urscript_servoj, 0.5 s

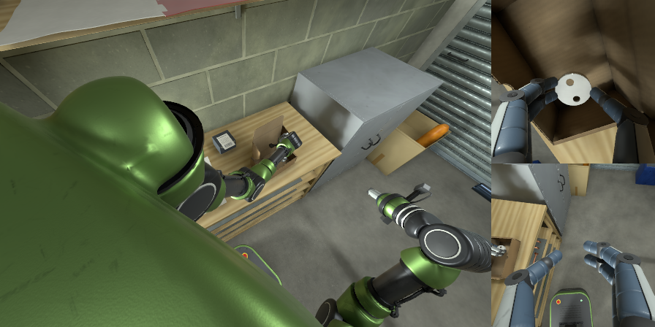R joints -6 8 140 37 -101 104, 530 -118 410, 64 0 -77, 0 -100 0, 32, tips 0 -25 145, 12 24 146, -12 24 147. L joints 6 26 59 -34 -60 -124, 656 342 69, -1 3 -100, 62 79 2, 47, tips 0 34 145, 12 -30 146, -12 -30 146. Torso joints 758. Base. Head 46 57. Camera 84 50 930, 37 39 -84, 72 -70 0
servoj([-0.1047, 0.1362, 2.4400, 0.6406, -1.7696, 1.8118]) # right
rq_move(191) # right
set_thumb([0.000, -0.025, 0.145]) # right
set_index([0.012, 0.024, 0.146]) # right
set_middle([-0.012, 0.024, 0.147]) # right
servoj([0.1079, 0.4503, 1.0354, -0.5990, -1.0394, -2.1596]) # left
rq_move(160) # left
set_thumb([0.000, 0.034, 0.145]) # left
set_index([0.012, -0.030, 0.146]) # left
set_middle([-0.012, -0.030, 0.146]) # left
set_torso([0.758])
set_base([0.000, 0.000, 0.0000])
set_head([0.7992, 1.0009])

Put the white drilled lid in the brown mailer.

rq_move(190) # right
servoj([0.1474, 0.5106, 0.7971, -0.5683, -0.8434, -2.1587]) # left
rq_move(190) # left
set_thumb([0.000, 0.017, 0.141]) # left
set_index([0.012, -0.017, 0.143]) # left
set_middle([-0.012, -0.017, 0.144]) # left
set_base([0.000, 0.000, -0.0002])
set_head([0.7969, 1.0007])
